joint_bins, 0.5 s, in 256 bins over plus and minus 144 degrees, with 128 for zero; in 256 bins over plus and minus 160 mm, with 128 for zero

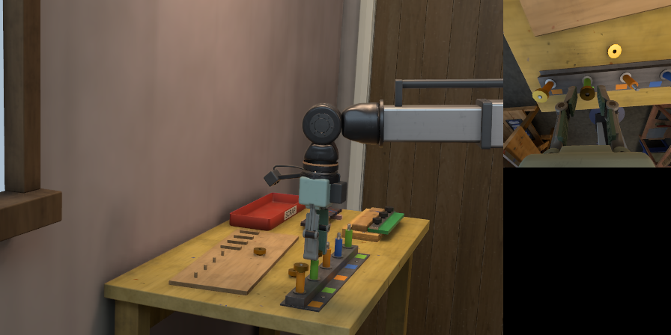R joints -13 87 145 145 0 -87 -164, 778 171 854, 0 0 -100, -5 -100 0, 35. Torso joints 637. Camera 415 1450 1220, 35 -92 -17, -93 -37 4

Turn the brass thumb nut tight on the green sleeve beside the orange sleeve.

128 128 128 128 128 128 174 36 128
